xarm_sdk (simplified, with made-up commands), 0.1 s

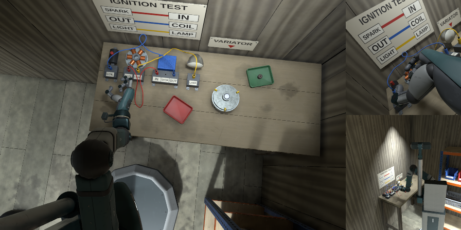R 176 596 141, -38 88 -28, 91 41 3, 26, tips 16 19 106, 16 76 107, 6 44 74. Base. Camera 330 216 1222, 4 17 -98, 97 -25 -1
arm.set_servo_cartesian([176.1, 596.2, 141.3, 174.4, -73.6, 119.4])
arm.set_gripper_position(229)
arm.move_thumb(16.0, 18.8, 106.4)
arm.move_index(16.3, 75.7, 107.2)
arm.move_middle(6.4, 43.5, 74.0)
base.move(0.0, 0.0, 0.0)

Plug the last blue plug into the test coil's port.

arm.set_servo_cartesian([154.0, 573.0, 166.3, 174.5, -74.3, 120.8])
arm.set_gripper_position(226)
arm.move_thumb(16.4, 18.9, 105.7)
arm.move_index(15.7, 76.4, 107.2)
arm.move_middle(6.5, 43.5, 74.1)
